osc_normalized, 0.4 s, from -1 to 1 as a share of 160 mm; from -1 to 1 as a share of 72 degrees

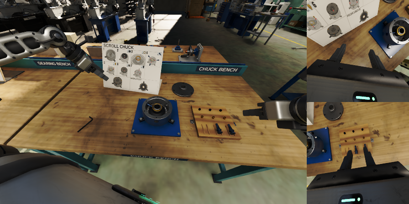R 432 -237 206, 53 16 -83, 29 -96 0, 34. L 468 415 209, 40 -30 -86, -60 -80 0, 70. Base. Head 19 47. Camera 115 26 494, 65 22 -73, 32 -95 0

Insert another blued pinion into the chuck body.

[0.005, 0.151, -0.508, -0.012, 0.046, -0.031, 0.39, 0.000, 0.000, 0.000, 0.000, 0.000, 0.000, -0.27, 0.000, 0.000, 0.000, 0.000, 0.000]
